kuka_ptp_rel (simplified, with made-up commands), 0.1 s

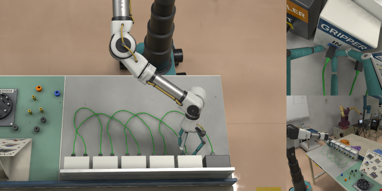R joints 67 9 -92 61 -145 64 -14, 719 5 52, 57 -14 -81, -16 -99 6, 22, tips 0 -36 198, 7 4 199, -7 5 200. Torso joints 495. Base. Camera 1171 -298 1753, -40 8 -91, 11 99 4

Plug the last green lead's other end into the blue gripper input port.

GRIP(20.3)
